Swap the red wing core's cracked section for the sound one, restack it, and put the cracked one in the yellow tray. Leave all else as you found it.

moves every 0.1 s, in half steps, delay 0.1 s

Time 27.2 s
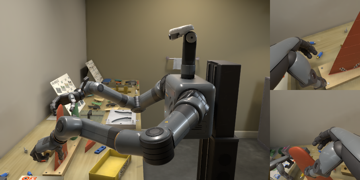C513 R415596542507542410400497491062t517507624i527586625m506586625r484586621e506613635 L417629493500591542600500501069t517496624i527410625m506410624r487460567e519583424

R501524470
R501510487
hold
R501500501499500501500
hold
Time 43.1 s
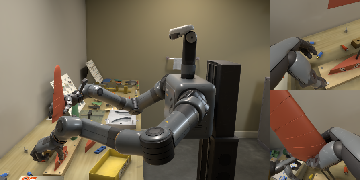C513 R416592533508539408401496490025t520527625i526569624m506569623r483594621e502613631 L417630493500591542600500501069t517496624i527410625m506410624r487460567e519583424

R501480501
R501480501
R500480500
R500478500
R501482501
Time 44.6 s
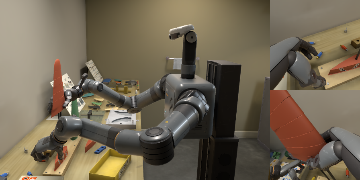C513 R416585533508539408401495490025t520527625i526569624m506569623r483594621e500611630 L417630494500591542600500501061t517493624i527415625m506415624r487460567e518584424

R501482501 L501508528t500496500e489504509
R500478503 L502512535t500498500
R500476508 L501512542t500489499i500506499m500506499r500500498
R500474514 L502516547t500498500i500501500m500501500r500500499
R502474521 L501516548t500501500r500500501
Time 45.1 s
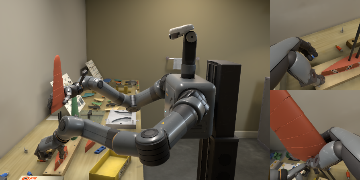C513 R416580534508539408401495490025t520527625i526569624m506569623r483594621e499608631 L417633503500591542600500501046t517484623i526421624m506421624r487460566e514587428

R501476528 L501518548r500500501
R501484534 L501516545i500499500
R499490538 L501514540m500499500
R501492540 L501514537
R501492540e515492525 L502514535
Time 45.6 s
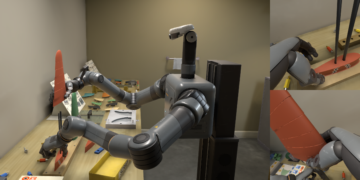C513 R416576542508539408401495490025t520527625i526569624m506569623r483594621e501606636 L417637515500591542600500501052t517487624i527419625m506419624r487460567e509593434

R501492540 L501514534
R501492540 L501512534
R501494540 L501512534
R500494541 L501514534
R501492540 L501512528
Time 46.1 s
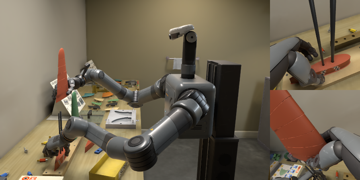C513 R416574553508539408401495490025t520527625i526569624m506569623r483594621e505604641 L417641524500591542600500501052t517487624i527419625m506419624r487460567e506597440

R501494540 L501508523e490502513
R501492540 L500506514
R501492540 L502504510
R501494540 L502502504
R499494538
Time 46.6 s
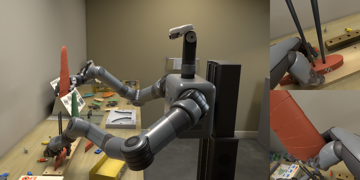C513 R416573564508539408401495490025t520527625i526569624m506569623r483594621e508603645 L417643529500591542600500501052t517487624i527419625m506419624r487460567e505598442

R501492537
R501492537
R501494534
R501494531
R501494525
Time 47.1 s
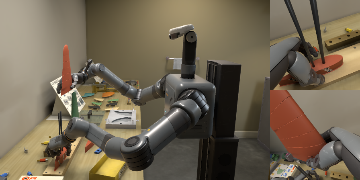C513 R416571574508539408401495490025t520527625i526569624m506569623r483594621e510603647 L417643529500591542600500501052t517487624i527419625m506419624r487460567e505598442

R502494521
R500496517
R502498513
R500498508
R500498506
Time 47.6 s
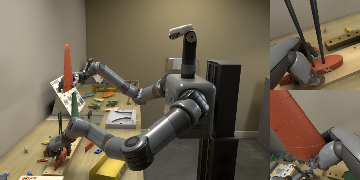C513 R416571579508539408401495490025t520527625i526569624m506569623r483594621e511602648 L417643529500591542600500501052t517487624i527419625m506419624r487460567e505598442

hold
R501498501
hold
hold
L502502504500502500500t500497500i500503500m500503500
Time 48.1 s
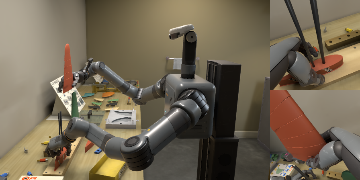C513 R416571579508539408401495490025t520527625i526569624m506569623r483594621e511602648 L417643528500591542600500501052t517487624i527419625m506419624r487460567e505598442

L502504507t500495500i500505500m500505500
L502506507t500495500
L502504507501500501500t500496500i500505500m500505500
Lt500496500i500505500m500505500
L501500501t500496500i500505500m500505500
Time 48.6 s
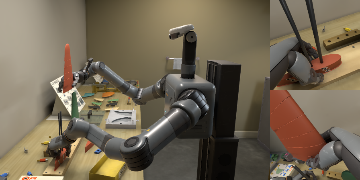C513 R416571579508539408401495490025t520527625i526569624m506569623r483594621e511602648 L417644530500590543600500500040t517482624i526426625m506425624r487460567e504599443

Lt500496500i500505500m500505500
Lt500496500i500505500m500505500
Lt500496500i500505500m500505500
Lt499500500i500501500m500500501
Lt500490498i500505499m500503499r500500499
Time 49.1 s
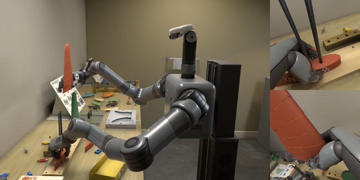C513 R416571579508539408401495490025t520527625i526569624m506569623r483594621e511602648 L417644530500590543600500500030t517478624i525431625m506432625r487460567e504599443

Lt502480495i499509498m500508497r500500497
Lt503474492i499513496m500512495
Lr500500497
L500496500t503474492i499515496m500513495r500500497
L500488500r500500497
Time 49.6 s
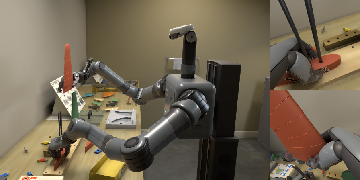C513 R416571579508539408401495490025t520527625i526569624m506569623r483594621e511602648 L417644530500590543600500500027t517475623i525432625m506432624r487460563e504599443

L503474500r500500497
L503450500
L501432499r500499497
L503420500
L503414500
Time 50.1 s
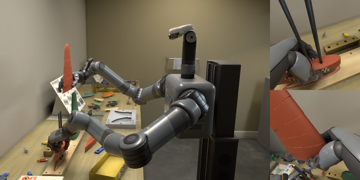C513 R416571579508539408401495490025t520527625i526569624m506569623r483594621e511602648 L417632530500590543600500500027t516475623i525432625m506432624r487459558e503594441

L503414500t504474492r500499499e487456493
L503416500e489456495
L503418500e490458496
L503418500r500499499
L503418500
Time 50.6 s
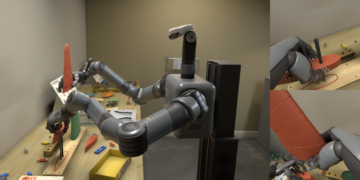C513 R416571579508539408401495490025t520527625i526569624m506569623r483594621e511602648 L417610530500590543600500500027t516475623i525432625m506432624r487458557e500584440

L503418500
L503420500
L503424500
L503430500
L506440500
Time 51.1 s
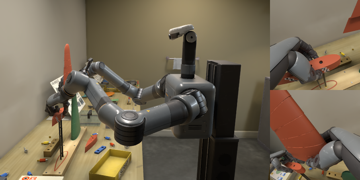C513 R416571579508539408401495490025t520527625i526569624m506569623r483594621e511602648 L417591530500590543600500500027t516475623i525432625m506432624r486457556e498575442

L516448501
L528456502e504478493
L552478503e512484481
Re503498503 L571500507
L574526507499502499500
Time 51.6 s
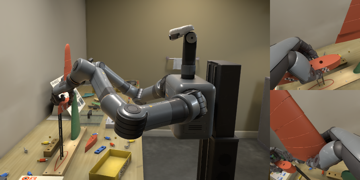C513 R416571579508539408401495490025t520527625i526569624m506569623r483594621e511603648 L427583531499590543600501500027t516475623i525432625m506432624r486457556e500571438

L567542508
L551574507
L534594508501504499500
L524606507
L521608507500504500500
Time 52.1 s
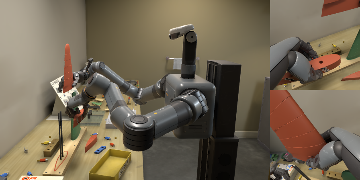C513 R416571579508539408401495490025t520527625i526569624m506569623r483594621e511602648 L440603533501590543600500498027t517475623i525432625m506432624r486457556e506581433

L520606505499504499500
L518606504499504499500
L513608504t505474492
L509608503500502500500e521552504
L504602501e519546507
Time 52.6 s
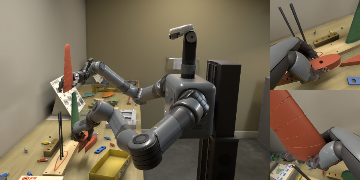C513 R416571579508539408401495490025t520527625i526569624m506569623r483594621e511602648 L444632535503591542600499495027t518475624i525432625m506433624r486457556e511595433

L503592500e517544508
L501570499e514534505
L501550499e509522505
L500532500
L501522501
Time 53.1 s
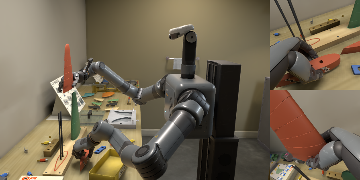C513 R416571579508539408401495490025t520527625i526569624m506569623r483594621e511602648 L444649535503591542600499495027t518476624i525432625m506433624r486457556e515603435

L500516500
L500512500
hold
L501506499
Lt502474492
hold
L501508499t501480494i499511497m500509497
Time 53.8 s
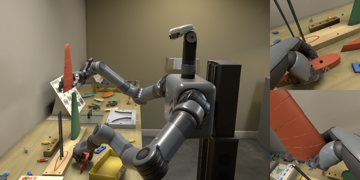C513 R416571579508539408401495490025t520527625i526569624m506569623r483594621e511602648 L444651535502590543600500495028t518476624i525432625m506433624r486457556e515604435

Lt500493499i500504499m500503499
L501506499t500501500i500499500m500499500
Lt500501500i500499500m500499500
L501502499t500501500i500498500m500498500
L501492499t500502500i500498500m500498500
L500478500t500505500i501494500m500494500r500501502
L500456500t499509500i501490500m500489500r500501505
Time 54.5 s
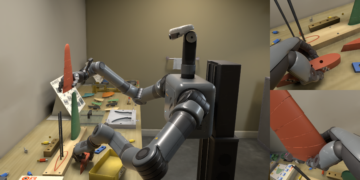C513 R416571579508539408401495490025t520527625i526569624m506569623r483594621e511602648 L444650535503591542600500495035t518480624i526428625m506429624r486458557e515604435

L500436503t499511500i501488500m500487500r500502506
L500422520500502500500r500502506e475468503
L501420540500504500500r500501505e461468518
L500438566500506500500e450482541
L498464586500506500500r500500502e445498561
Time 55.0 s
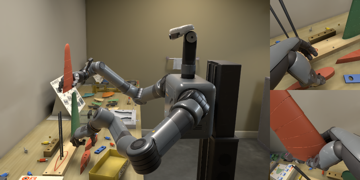C513 R416571579508539408401495490025t520527625i526569624m506569623r483594621e511602648 L444632543503591542600500492058t517491624i527416625m506416624r487460566e507597439

L498484598500506500500e445506575
L498496600500506500500e451508580
L498498600500506500500e457508583
L498500600500506503500e461504584
L498500600500506503500
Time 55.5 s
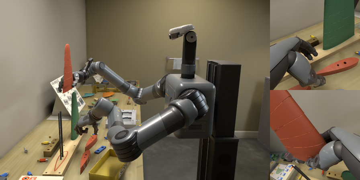C513 R416571579508539408401495490025t520527625i526569624m506569623r483594621e511602648 L443630570506591542599500486059t517491624i527416625m506416624r487460566e494598460

L498506595501506501500
L499522574500506500500
L501538548500504500500
L501538523501502501500
L500528506
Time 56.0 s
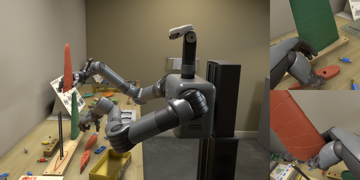C513 R416571579508539408401495490025t520527625i526569624m506569623r483594621e511602648 L442636587508591541598500482059t517491624i527416625m506416624r487460566e491601476

L500514500
hold
hold
hold
hold
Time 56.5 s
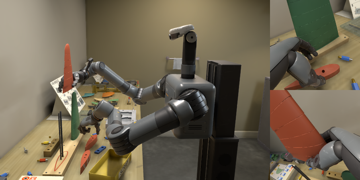C513 R416571579508539408401495490025t520527625i526569624m506569623r483594621e511602648 L442638587507591541598500482059t517491624i527416625m506416624r487460566e491602476

hold
L501498499
hold
L501498499
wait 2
L500510500t500497500i500502500m500503500
L503524500t500495500i500504500m500505500e503504500
L503544500i500504500
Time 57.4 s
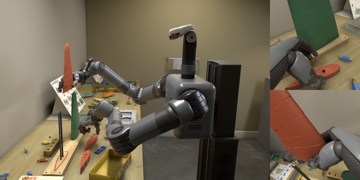C513 R416571579508539408401495490025t520527625i526569624m506569623r483594621e511602648 L442640587507591541598500482056t517490624i527417625m506418624r487460566e492602475

L503556500t500496500i500505500m500505500
L504550501501498499500t500496500i500505500m500505500
L503534500t500496500i500505500m500505500
L503516500t500496500i499505500m500505500
Lt500496500i499506500m500505501
